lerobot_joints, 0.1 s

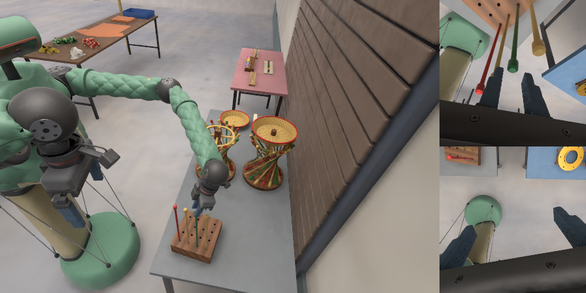R joints 19 117 3 117 123 -97 25, 494 -551 1446, 0 0 -100, 0 -100 0, 110. L joints 94 -10 -98 63 -64 86 -99, 721 -369 1104, -33 -6 -94, 18 -98 0, 28. Torso joints 778. Base. Camera 728 -871 1868, 10 75 -66, 100 -8 5
{"right_j1.pos": 19.0, "right_j2.pos": 117.2, "right_j3.pos": 2.9, "right_j4.pos": 116.8, "right_j5.pos": 123.4, "right_j6.pos": -97.5, "right_j7.pos": 25.1, "right_grip.pos": 100, "left_j1.pos": 93.8, "left_j2.pos": -9.8, "left_j3.pos": -98.2, "left_j4.pos": 63.5, "left_j5.pos": -63.6, "left_j6.pos": 86.0, "left_j7.pos": -98.9, "left_grip.pos": 25, "t1.pos": 778.1, "forward.pos": 0.0, "left.pos": 0.0, "turn_left.pos": 0.0}

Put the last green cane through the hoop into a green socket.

{"right_j1.pos": 18.8, "right_j2.pos": 117.2, "right_j3.pos": 3.0, "right_j4.pos": 116.8, "right_j5.pos": 123.4, "right_j6.pos": -97.4, "right_j7.pos": 25.2, "right_grip.pos": 100, "left_j1.pos": 92.5, "left_j2.pos": -9.8, "left_j3.pos": -98.8, "left_j4.pos": 63.4, "left_j5.pos": -64.6, "left_j6.pos": 85.1, "left_j7.pos": -99.2, "left_grip.pos": 26, "t1.pos": 778.1, "forward.pos": 0.0, "left.pos": 0.0, "turn_left.pos": 0.0}
